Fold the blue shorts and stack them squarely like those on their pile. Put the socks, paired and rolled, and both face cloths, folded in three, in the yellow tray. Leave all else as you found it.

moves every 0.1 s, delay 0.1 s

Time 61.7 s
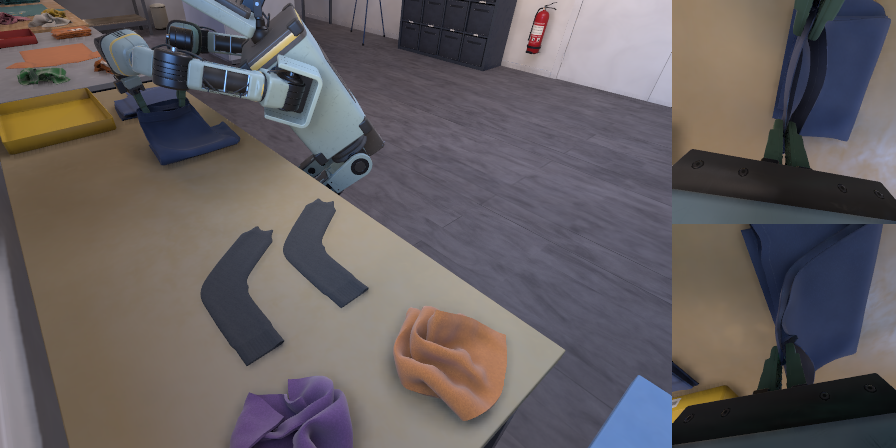C537 R361626589484596479562494422007e358589674 L338626570518598506563493422005e391573520

R494515509495500497500 L493514509495500497500
R494515510495500496500 L492515510495500497500
R493515510496500496500 L493515509495500497500
R493514508496500497500 L493514508496500497500
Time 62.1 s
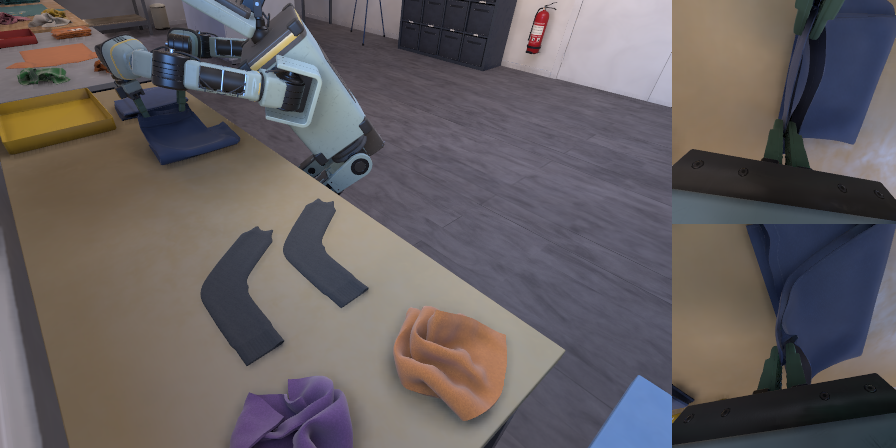C537 R359632593489595472562485423007e358596682 L335632574523597499562485423005e386577528

R495514507496500497500 L494513507496500497500
R495513507496500497500 L495512507496500497500
R495512507496500497500 L495512507496500497500
R495512507497500497500 L495512506496500497500
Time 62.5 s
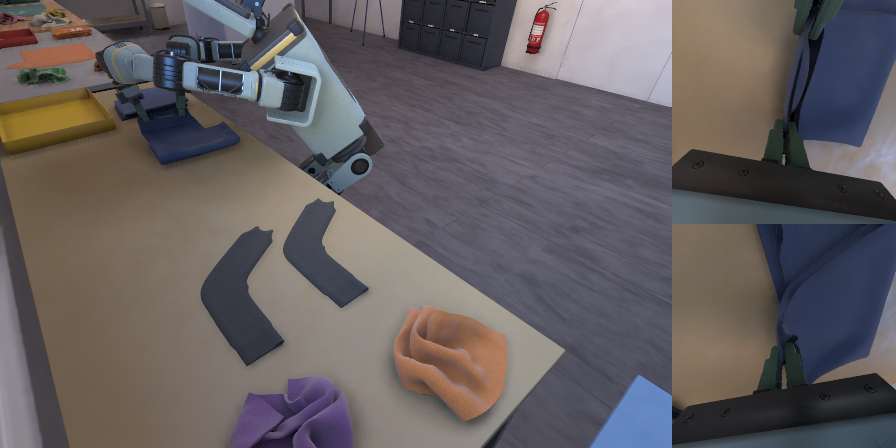C537 R356638596493594466561477424007e358603689 L333638577528596494561478424005e382581537

R495513507497500497500 L495513506496500498500
R495513506496500497500 L495512506496501498500
R496512506496500497500 L495511506496501497500
R496510506497500497500 L495511505496500497500
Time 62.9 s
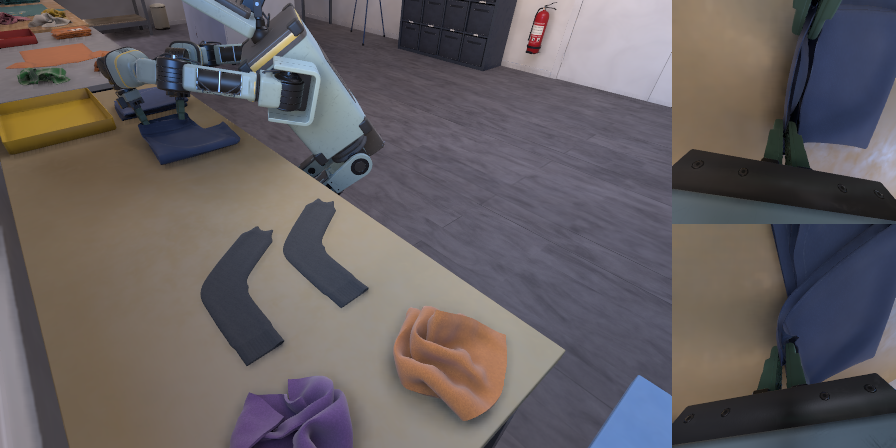C537 R354643598497592462560471425007e359609695 L331643579531594489560472425005e380585546

R497509505497500497500e503506510 L496510504496500498500
R497508503497500497500 L497508503497500498500
R498507502497500498500 L498505503497500498500
R499504502498500499500 L499503502
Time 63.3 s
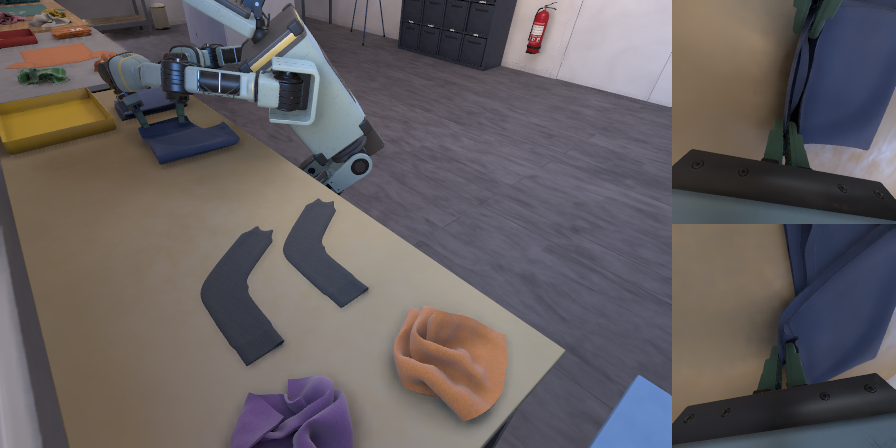C537 R353648600502590457558464427007e361612699 L329648581535592483558464427005e379590555

L499501501499500499500
hold
hold
R500500500500500500504 L500500500500500500510
